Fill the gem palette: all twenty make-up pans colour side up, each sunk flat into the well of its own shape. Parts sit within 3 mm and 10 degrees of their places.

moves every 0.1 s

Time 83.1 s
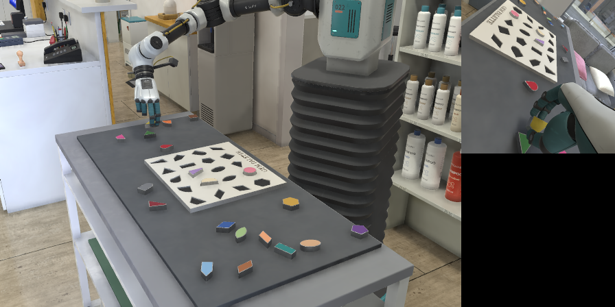C524 R445636622499600500532500405020t515529624i524564625m506565625r490543556l478542551e490559693

R560494488500461499500
R560496488500460500500
R557498488500462499500
R550498489500467499500
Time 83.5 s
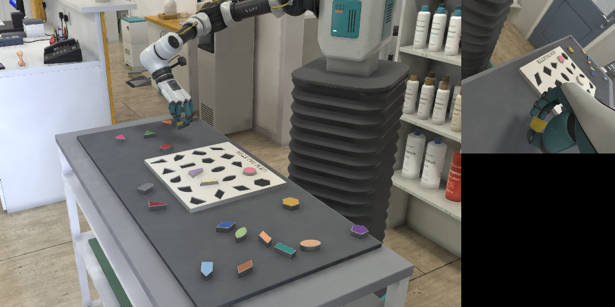C524 R468636617500600500576500435020t515529624i524564625m506565625r490543556l478542551e491566692

R541499490500473500500
R532500492500479500500
R524502494500484500500
R516503496500490500500
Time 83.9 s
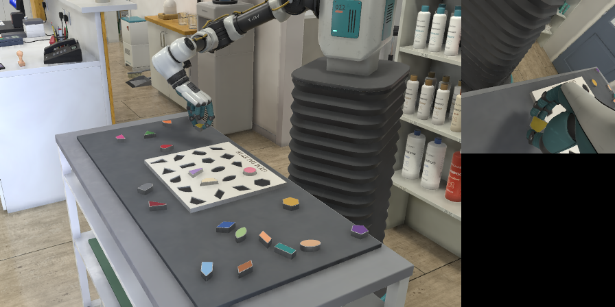C524 R481636613500600500593500462020t515529624i524564625m506565625r490543556l478542551e495580688

R509502498500495500500
hold
R502499500500499499500
hold
